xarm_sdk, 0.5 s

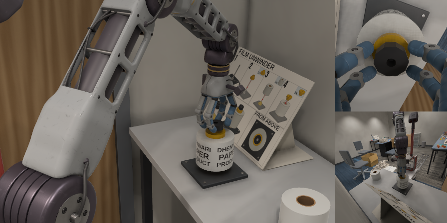R 818 354 162, 0 0 -100, -95 -32 0, 41, tips 19 -29 146, 18 29 146, -18 29 146, -18 -29 146. Base. Camera 251 -612 691, 36 84 -41, 92 -40 0
arm.set_servo_cartesian([818.2, 354.2, 162.0, 179.8, -0.1, -71.1])
arm.set_gripper_position(279)
arm.move_thumb(18.8, -28.6, 146.2)
arm.move_index(18.4, 28.7, 146.1)
arm.move_middle(-18.4, 28.5, 146.2)
arm.move_ring(-18.4, -28.8, 146.2)
base.move(0.0, 0.0, 0.0)

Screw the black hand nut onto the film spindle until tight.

arm.set_servo_cartesian([818.2, 354.1, 161.9, 179.8, -0.1, -78.7])
arm.set_gripper_position(217)
arm.move_thumb(18.8, -23.5, 146.2)
arm.move_index(18.4, 23.8, 146.1)
arm.move_middle(-18.4, 23.6, 146.2)
arm.move_ring(-18.4, -23.9, 146.1)
base.move(0.1, 0.0, 0.0)
